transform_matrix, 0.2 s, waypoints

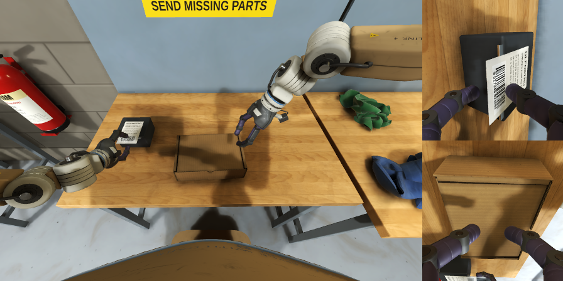R 421 -91 149, -3 42 -91, -100 -5 1, 26, tips 0 -22 146, 0 21 146. L 452 323 78, 82 1 -58, 58 1 82, 28, tips 0 22 146, 0 -22 146. Base. Head 0 53. Camera 96 1 559, 60 0 -80, 0 -100 0
right matrix: 0.041 -0.999 -0.027 0.421 -0.905 -0.048 0.422 -0.091 -0.423 0.007 -0.906 0.149; gripper: 0.026; thumb: 0.000 -0.022 0.146; index: 0.000 0.021 0.146
left matrix: -0.018 0.575 0.818 0.452 1.000 0.012 0.014 0.323 -0.002 0.818 -0.575 0.078; gripper: 0.028; thumb: 0.000 0.022 0.146; index: 0.000 -0.022 0.146
base: 0.000 0.000 0.000
head: 0.001 0.918

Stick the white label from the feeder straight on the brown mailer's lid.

right index: 0.000 0.021 0.147
left gripper: 0.019; thumb: 0.000 0.017 0.146; index: 0.000 -0.018 0.146
